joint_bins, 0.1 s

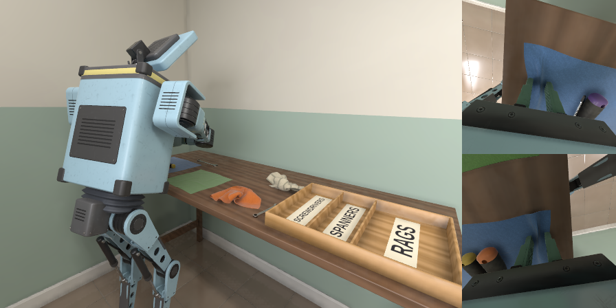R joints 83 -9 -96 99 65 -92 36, 256 130 853, -1 1 -100, -95 30 1, 24. L joints 106 71 -118 130 69 -68 -44, 323 318 853, 0 0 -100, 95 -31 0, 25. Torso joints 467. Base. Camera -687 -756 1246, 90 38 -22, 40 -92 2

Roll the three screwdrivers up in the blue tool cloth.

128 128 128 128 128 128 128 42 128 127 128 127 128 128 128 43 128 128 128 128
